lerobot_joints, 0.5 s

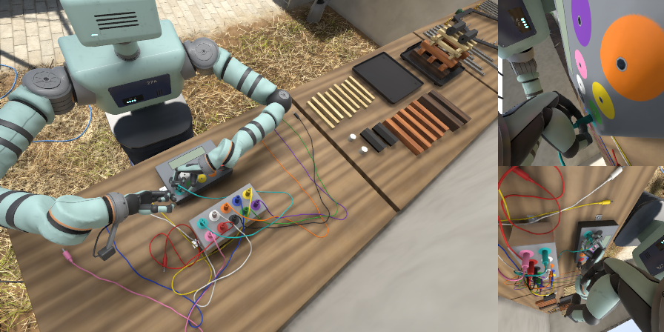R joints 97 64 -58 92 -61 71 -16, 580 -39 1032, 42 90 -10, -68 24 -70, 11, tips 14 23 90, 14 56 92, 5 36 62. L joints 80 57 -61 114 -72 39 58, 491 -24 875, 52 -67 -52, 79 61 0, 0, tips 14 -30 89, 15 -48 91, 5 -37 53. Torso joints 121. Base. Camera 786 -38 1584, -35 33 -88, 47 87 14
{"right_j1.pos": 97.2, "right_j2.pos": 63.5, "right_j3.pos": -57.8, "right_j4.pos": 91.6, "right_j5.pos": -60.6, "right_j6.pos": 71.0, "right_j7.pos": -15.9, "right_grip.pos": 13, "right_thumb_x.pos": 14.3, "right_thumb_y.pos": 22.8, "right_thumb_z.pos": 90.3, "right_index_x.pos": 14.3, "right_index_y.pos": 56.2, "right_index_z.pos": 91.7, "right_middle_x.pos": 5.1, "right_middle_y.pos": 36.2, "right_middle_z.pos": 62.0, "left_j1.pos": 79.7, "left_j2.pos": 57.4, "left_j3.pos": -61.1, "left_j4.pos": 113.6, "left_j5.pos": -72.4, "left_j6.pos": 39.5, "left_j7.pos": 58.1, "left_grip.pos": 0, "left_thumb_x.pos": 14.4, "left_thumb_y.pos": -30.5, "left_thumb_z.pos": 88.7, "left_index_x.pos": 15.4, "left_index_y.pos": -48.1, "left_index_z.pos": 91.3, "left_middle_x.pos": 5.2, "left_middle_y.pos": -37.5, "left_middle_z.pos": 52.7, "t1.pos": 120.8, "forward.pos": 0.0, "left.pos": 0.0, "turn_left.pos": 0.0}

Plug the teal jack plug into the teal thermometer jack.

{"right_j1.pos": 97.4, "right_j2.pos": 63.3, "right_j3.pos": -57.9, "right_j4.pos": 91.2, "right_j5.pos": -60.7, "right_j6.pos": 71.3, "right_j7.pos": -16.0, "right_grip.pos": 13, "right_thumb_x.pos": 14.5, "right_thumb_y.pos": 22.6, "right_thumb_z.pos": 90.6, "right_index_x.pos": 14.0, "right_index_y.pos": 56.0, "right_index_z.pos": 91.6, "right_middle_x.pos": 5.1, "right_middle_y.pos": 36.3, "right_middle_z.pos": 62.2, "left_j1.pos": 79.3, "left_j2.pos": 57.2, "left_j3.pos": -61.3, "left_j4.pos": 113.3, "left_j5.pos": -72.4, "left_j6.pos": 39.6, "left_j7.pos": 57.6, "left_grip.pos": 0, "left_thumb_x.pos": 17.1, "left_thumb_y.pos": -45.8, "left_thumb_z.pos": 79.3, "left_index_x.pos": 19.3, "left_index_y.pos": -30.4, "left_index_z.pos": 79.4, "left_middle_x.pos": 5.1, "left_middle_y.pos": -37.5, "left_middle_z.pos": 52.7, "t1.pos": 119.9, "forward.pos": 0.0, "left.pos": 0.0, "turn_left.pos": 0.0}
